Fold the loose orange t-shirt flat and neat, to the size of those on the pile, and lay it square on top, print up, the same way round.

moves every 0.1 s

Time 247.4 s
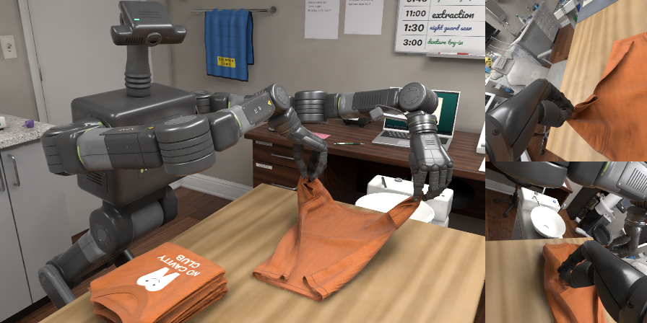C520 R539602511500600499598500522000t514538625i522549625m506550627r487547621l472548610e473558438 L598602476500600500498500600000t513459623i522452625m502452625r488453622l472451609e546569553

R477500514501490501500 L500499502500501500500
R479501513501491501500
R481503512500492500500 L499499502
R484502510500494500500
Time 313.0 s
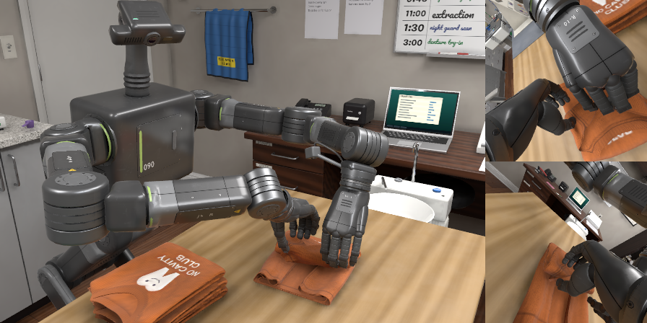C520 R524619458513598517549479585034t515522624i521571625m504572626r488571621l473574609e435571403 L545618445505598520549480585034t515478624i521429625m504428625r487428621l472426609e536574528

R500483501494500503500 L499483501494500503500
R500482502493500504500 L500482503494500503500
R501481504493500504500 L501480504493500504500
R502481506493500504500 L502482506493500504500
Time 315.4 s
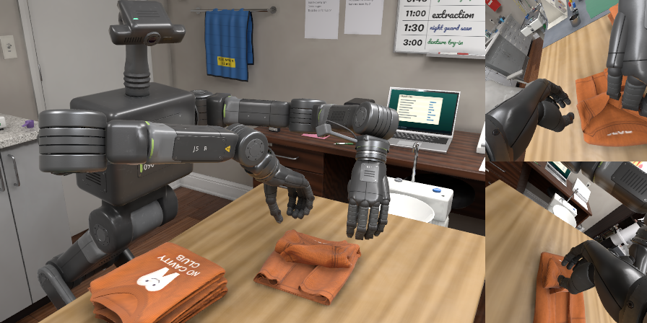C520 R521608466509600502578492562021t515529624i521565625m504565625r488566621l472568609e436546407 L555607449495599512521490597017t516467623i521436625m504434625r487434621l472432609e542571539

R498502508502514498500 L505500504503489499500t499504501i500499501m500501500
R499502507502514498500 L504500505503487499500t499507502
R500502507501515499500 L502500505502486499500m500498501
R501502507501515499500 L501501505501484499500
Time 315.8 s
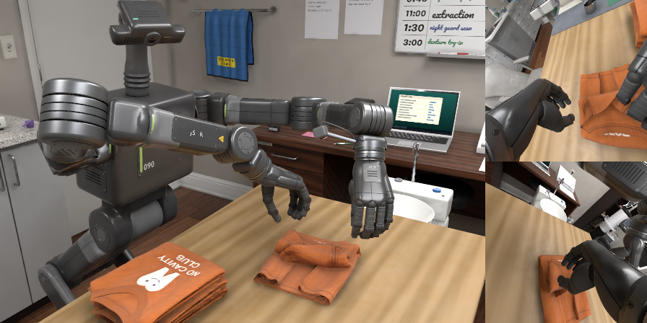C520 R521609468511599502588489547021t515529624i521566625m504565625r488566621l472568609e436537411 L557608450494599514505486599020t515470624i521435625m504435625r487434621l472432609e542570541

R502503507501515499500 L501502506501484498500e504494512
R502504507501515499500 L501504506501483498500
R502505506501515499500 L501504505500483498500
R502505506502515499500e512506504 L500504505500484499500
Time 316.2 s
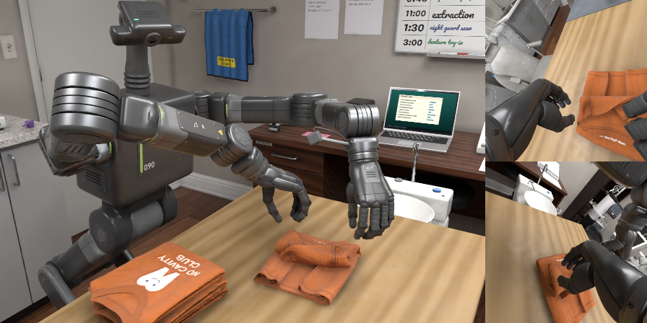C520 R522612471513599501596487525021t515529624i521566625m504565625r488566621l472568609e439536414 L557610453493599513479486597022t515471625i521435626m504435625r487434621l472432609e544568546

R502505506502515499500 L500505505501485499500
R502505507501514499500 L499506505501485499500
R503506506501513500500 L499507505500485498500
R503505505501512500500 L499506505500486498500
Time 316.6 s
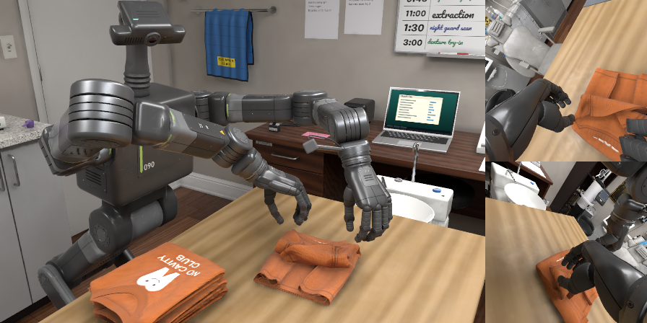C520 R524614473513599500599487506021t515529624i521566625m504565625r488566621l472568609e444538416 L557613454492599512459486590022t515471625i521435626m504435625r487434621l472432609e545568549

R503505505501512500500 L499506505500487499500
R502505506500511499500 L498505504501488499500
R502505505500510499500 L497505504501489499500
R502504504500509499500 L497504503500491499500
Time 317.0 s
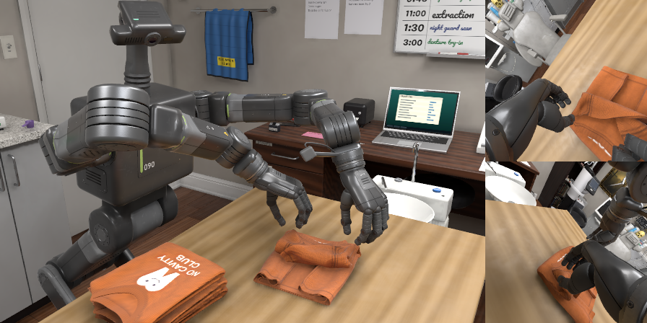C520 R525616475514599499599486493021t515529624i521566625m504565625r488566621l472568609e450541418 L557615456491599512446486583022t515471625i521435626m504435625r487434621l472432609e545567550

R502503503501507499500 L497504503500492499500
R500502503500504500500 L498502502500495499500
Re503499503
hold
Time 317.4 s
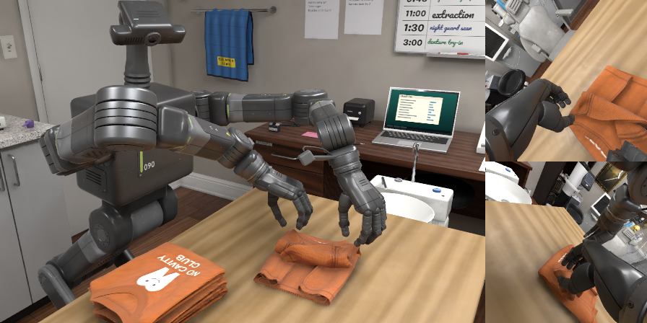C520 R526617476514599498598486486021t515529624i521566625m504565625r488566621l472568609e452542420 L557616456492599511439486578022t515471625i521435626m504435625r487434621l472432609e545567550

hold
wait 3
R499499500
R499500499 L498499500
hold
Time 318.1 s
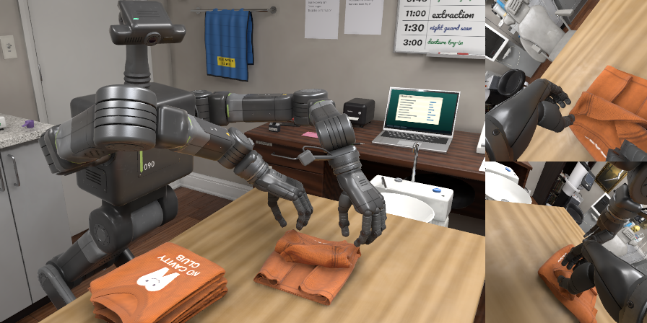C520 R526618475514599498598486486021t515529624i521566625m504565625r488566621l472568609e452541420 L557617456492599511439486578022t515471625i521435626m504435625r487434621l472432609e545567550

R499499500
hold
hold
R499502500 L499501500
R499504500 L499504500
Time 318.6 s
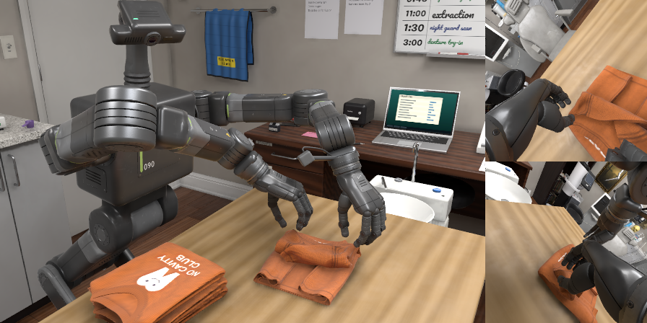C520 R526618475514599498598486486021t515529624i521566625m504565625r488566621l472568609e452542420 L557617456492599511439486578022t515471625i521435626m504435625r487434621l472432609e545568550

R499507499 L499507499
R499508499 L498508499
R499509499e504505499 L498509499e500501497
R499509500e503505500 L498508499
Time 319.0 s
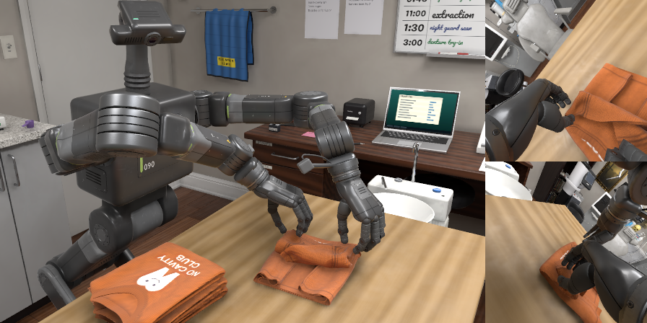C520 R526622475514599498598486486021t515529624i521566625m504565625r488566621l472568609e453544420 L556621456492599511439486578022t515471625i521435626m504435625r487434621l472432609e545569549

R499507500e503504501 L498506499500499500500
R498506500501500500500 L499506499
hold
L499501500
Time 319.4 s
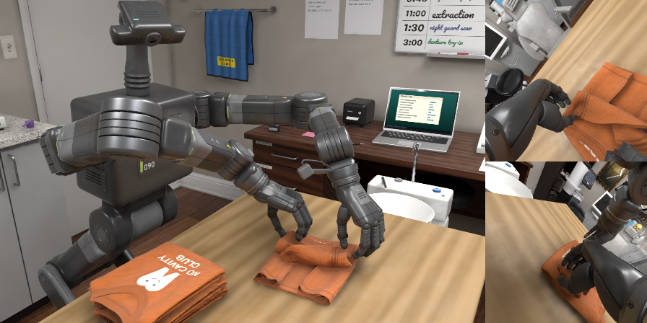C520 R525624475514599499598486486021t515529624i521566625m504565625r488566621l472568609e454546419 L556623455491599511439486578022t515471625i521435626m504435625r487434621l472432609e545570549

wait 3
R500499500499500500500t500504500i500497500m500495500r500496500l500495500 Lt500494500i500506500m500505500r500504500l500505500
R500500500 L499498501500501500500
Ri500497500m500495500r500496500l500495500 Lt500494500i500506500m500505500r500504500l500505500
Rt500503500i500496500m500495500r500496500l500495500 Lt500495500i500506500m500505500r500504500l500505500
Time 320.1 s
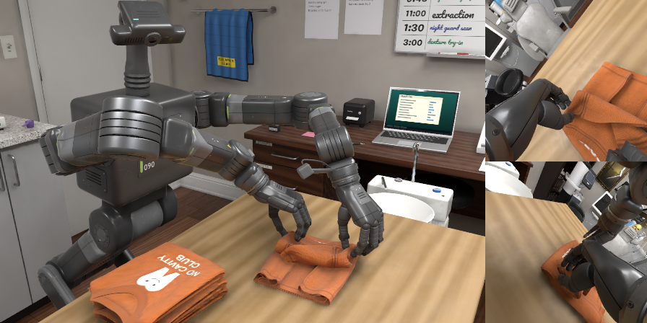C520 R526624475514599498598486486014t515532624i521563625m504561625r488562621l472563609e454546420 L556623455491599511439486578011t515466625i521440626m504439625r487437621l472436609e545570549

Rt500503500m500495500r500496500l500495500 Lt500495500i500506500m500505500r500504500l500505500
Ri500496500m500495500r500496500l500495500 Lt500495500i500506500m500505500r500504500l500505500
Rt500503500i500496500m500495500r500495500l500495500 Lt500495500i500507500m500505500r500504500l500505500
Rt500503500i500496500m500495500l500495500 Lt500494500i500507499m500505500r500504500l500505500
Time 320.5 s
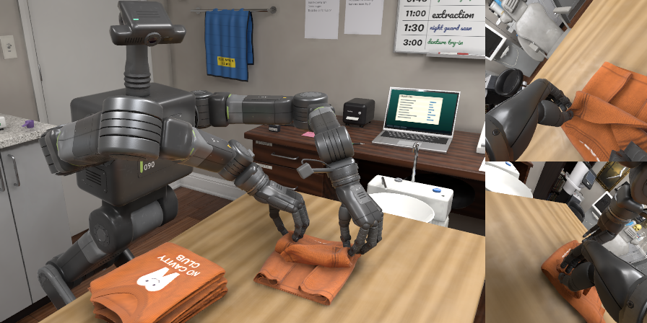C520 R526624475514599498598486486007t515535624i521559625m504556625r488558621l472558609e454546420 L556623455491599511439486578003t515463625i521445626m504444626r487442621l472442609e545570549

Rt500504500i500496500m500495500r500495500l500495500 Lt500492499i500508498m500506499r500505500l500505500
Rt500504500i500496500m500495500r500495500l500495500 Lt500495499m500507499r500505500l501505500
Rt500504500i500496500m500494499r500495500l500495500 Li500504499m500507499r500505500l501505500
Rt500505500i500495500r500495500 Lt501486495i499507497m501503498r500507500
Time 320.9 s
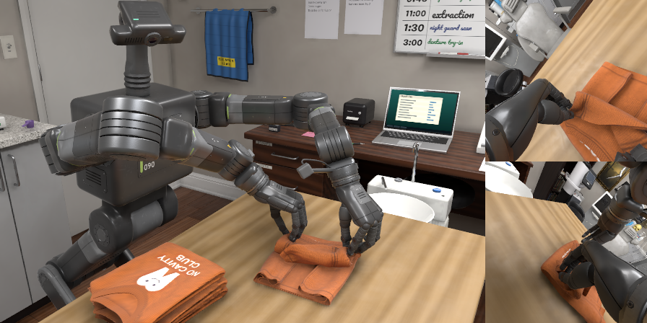C520 R526624475514599498598486486001t515537625i521554625m504551626r488551622l472551609e454546420 L556623455491599511439486578001t515464626i522448626m503449627r487448621l472449609e545570549

Rt500507500i500495500r500496500 L499499500t503471489i498514494m501506496
Ri500494499m500496499 Lt505459481i497522490m501509494l500501500
Rt500506498i500497499m500497498 Lt505457478i497524488m501512493
Rt502521492i499490496m501492496
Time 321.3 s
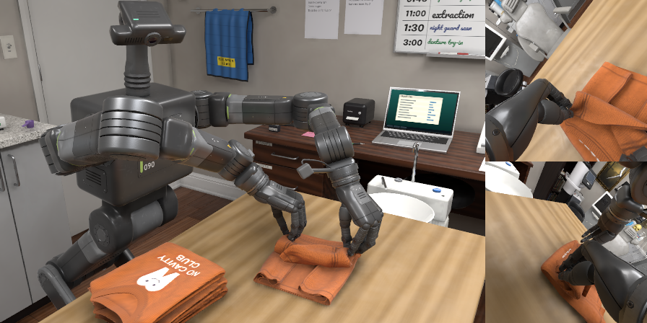C520 R526624475514599498598486486000t515537626i521552626m503550627r488548622l472549609e454546420 L556623455491599511439486578000t515462626i521447626m504448626r487453622l473451609e545570549

Rt504534484i498483492m502489494
R498497500t505542478i498478490m502487493 L499498500
R498495499 L499496499i496524488
R498493498 L498493498
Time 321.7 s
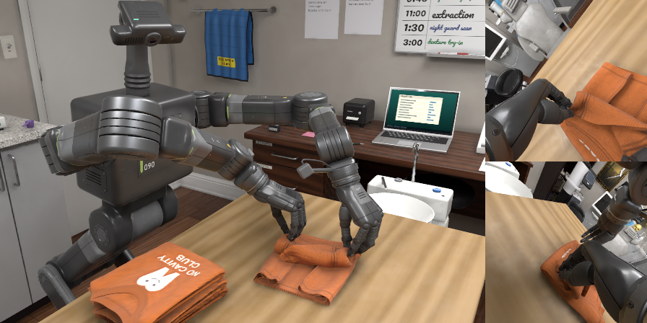C520 R525624475514599498598486486000t515540625i521551626m503550627r488547622l472549609e454545420 L556623455491599511439486578000t515462626i522447626m505447626r487453621l473451609e545570549

R497491498t505539479 L497491498
R497490497500500501500 L497491498
R496490497 L498491497
R497491498 L498491497500499500500
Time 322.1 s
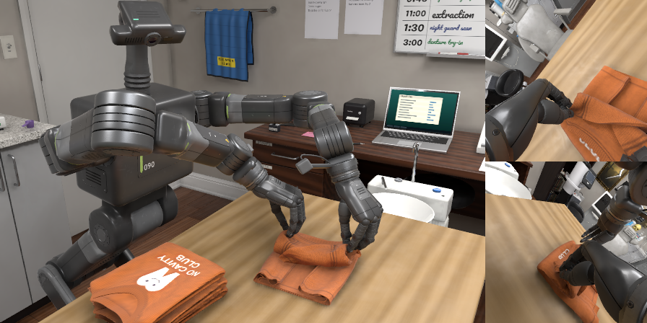C520 R525620473513599498598487486000t514541625i520551626m502550626r488547622l472549609e452543419 L555620454491599511439486578000t516462626i523447626m505447626r487453621l473451609e545568547

R497492498 L498492498
R498494499 L498494499
hold
R499499500
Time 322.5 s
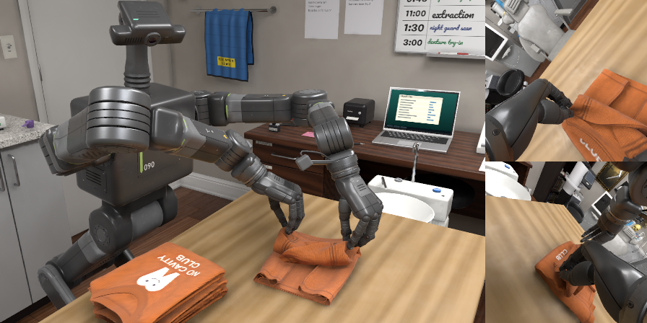C520 R524618473513599498598487486000t514541625i520551626m502550626r488547622l472549609e450542418 L555618453491599511439486578000t516462626i523447626m505447626r487453621l473451609e544567547

L499499500
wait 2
R497496499501501499500 L498496499501500500500
R496492497 L497492497502500500500
R495490495502501498500 L496489495503500499500
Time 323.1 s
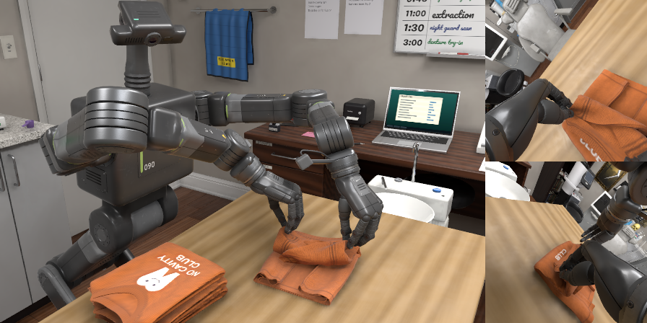C520 R523617472514599499598486485000t514541625i520551626m502550626r488547622l472549609e449541417 L555617453491599512439485578000t516462626i523447626m505447626r487453621l473451609e544567545

R495489494503501498500 L496488494503500499500
R494489493504501498500e486497492 L495489492504499499500
R493489492504501498500 L495489491504499498500
R493490491504501498500 L493490490505500498500
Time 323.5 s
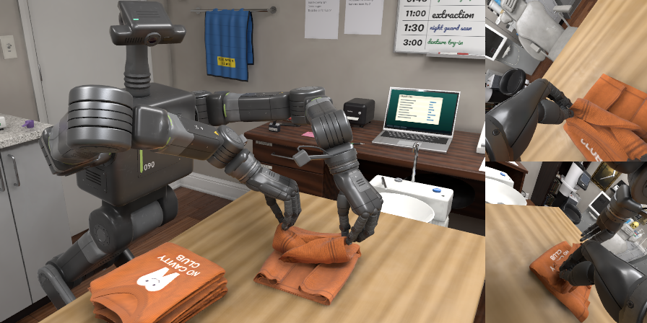C520 R522613469516599503597484483000t514541625i520551626m502550626r488547622l472549609e443540414 L553613450493598517438482576000t516462626i523447626m505447626r487453621l473451609e541564539

R492491489505501498500 L492490489506500497500
R491491487506501497500 L491492487507499497500
R491492486507501497500 L491492486508499496500
R491495485508500497500 L490494485508500496500
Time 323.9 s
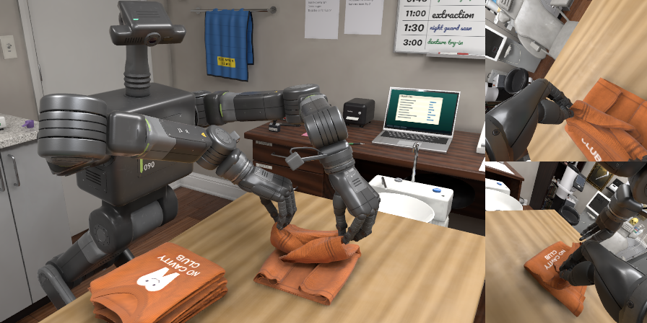C520 R519610464520597511596482481000t514541625i520551626m502550626r488547622l472549609e434542408 L550609445496596527436477574000t516462626i523447626m505447626r487453621l473451609e536560529

R491497485508500497500 L490496486508500496500
R491500485508500497500e473511486 L491500486507500496500
R491501487507501497500 L491501486507500496500
R492503488507500497500 L492503487507501496500
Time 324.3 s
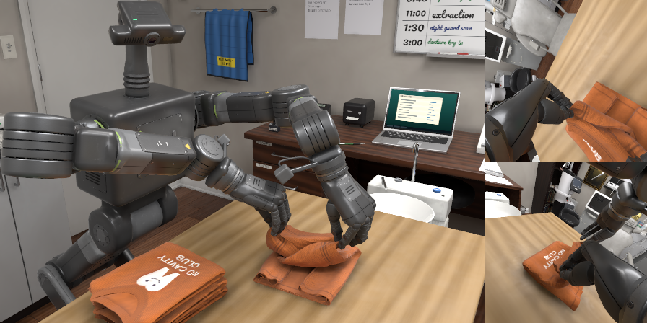C520 R515610458524595521596480478000t514541625i520551626m502550626r488547622l472549609e424547403 L547609439501593537435473571000t516462626i523447626m505447626r487453621l473451609e528559518

R492505489507500498500 L493504489507501496500
R493506489506500498500 L494506491506501497500
R494506491505500498500 L494506492505501497500
R495506494505500498500 L495506494504501497500
